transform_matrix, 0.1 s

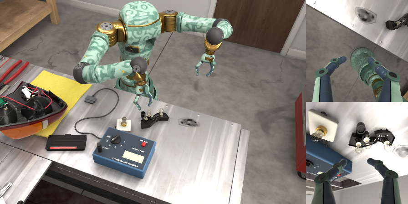R 483 -160 111, 35 0 -94, -10 99 -3, 32, tips 0 -22 97, 0 21 97. L 462 120 171, 12 -19 -97, -35 -93 14, 33, tips 0 22 97, 0 -22 96. Camera 1151 -484 919, -61 33 -72, 43 90 5
right matrix: -0.930 -0.104 0.353 0.483 -0.109 0.994 0.004 -0.160 -0.351 -0.035 -0.936 0.111; gripper: 0.032; thumb: 0.000 -0.022 0.097; index: 0.000 0.021 0.097
left matrix: 0.931 -0.347 0.117 0.462 -0.321 -0.927 -0.192 0.120 0.176 0.141 -0.974 0.171; gripper: 0.033; thumb: 0.000 0.022 0.097; index: 0.000 -0.022 0.096

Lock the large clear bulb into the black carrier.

right matrix: -0.891 -0.023 0.453 0.488 -0.027 1.000 -0.003 -0.115 -0.453 -0.015 -0.892 0.108; gripper: 0.033; index: 0.000 0.022 0.097
left matrix: 0.931 -0.347 0.118 0.462 -0.321 -0.927 -0.192 0.120 0.176 0.141 -0.974 0.171; gripper: 0.034; thumb: 0.000 0.023 0.097; index: 0.000 -0.022 0.097
